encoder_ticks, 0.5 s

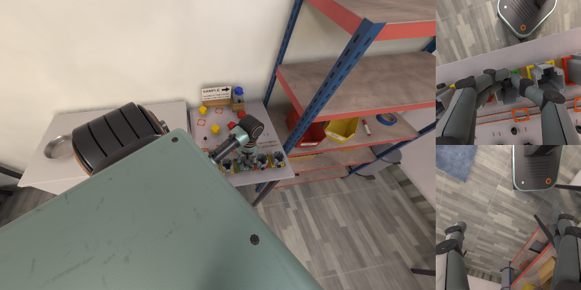R joints -46 9 138 6 -91 -83, 181 -255 99, 1 0 -100, 0 100 0, 126, tips 0 -75 146, 12 74 147, -12 74 147. L joints 1 6 107 16 -112 -43, 398 230 116, -8 -15 -99, -67 74 -6, 7, tips 0 13 144, 12 -7 143, -12 -16 147. Torso joints 927. Base. Head 51 57. Camera 95 54 795, 34 42 -84, 78 -63 0
1529,2151,3615,2118,1008,1100,126,0,-75,146,12,74,147,-12,74,147,2061,2119,3262,2232,777,1563,7,0,13,144,12,-7,143,-12,-16,147,927,0,0,2048,2631,2700

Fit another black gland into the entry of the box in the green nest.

1529,2151,3615,2118,1008,1100,126,0,-75,146,12,74,147,-12,74,147,2042,2047,3174,2148,875,1499,0,0,3,140,12,-6,143,-12,0,141,927,0,0,2048,2630,2700
